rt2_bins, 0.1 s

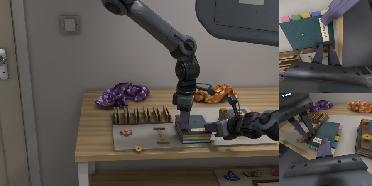R 359 244 68, 40 82 -41, 90 -44 0, 0. L 328 325 75, 0 0 -100, -97 -24 0, 21. Base. Camera -919 -149 731, 82 43 -38, 47 -88 1

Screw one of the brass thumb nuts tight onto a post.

0 128 128 128 128 128 128 255 128 128 128 128 128 123 157 128 128 128
